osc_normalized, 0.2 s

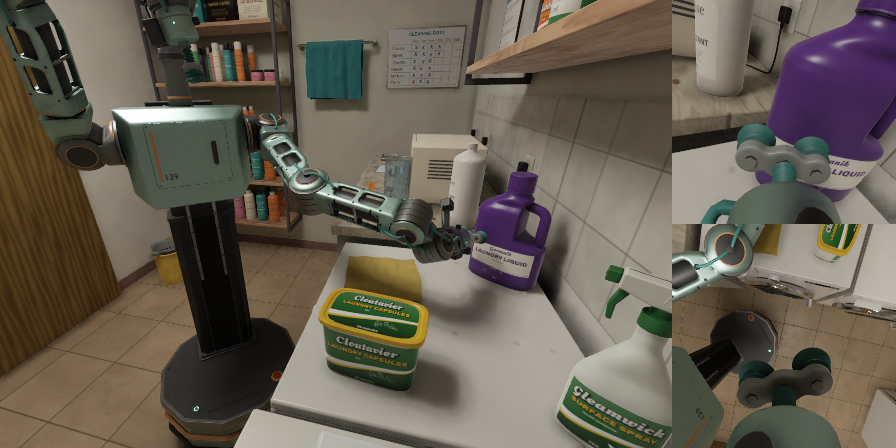R 447 27 489, 6 19 -98, 97 -24 2, 40. L 607 603 131, -25 95 -17, 97 25 2, 40. Camera 1077 -18 466, -82 41 -40, 45 89 -1

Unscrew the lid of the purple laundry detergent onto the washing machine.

[0.000, 0.000, 0.000, 0.000, 0.000, 0.000, -1.00, -0.004, 0.054, -0.013, 0.073, 0.018, -0.001, -1.00]
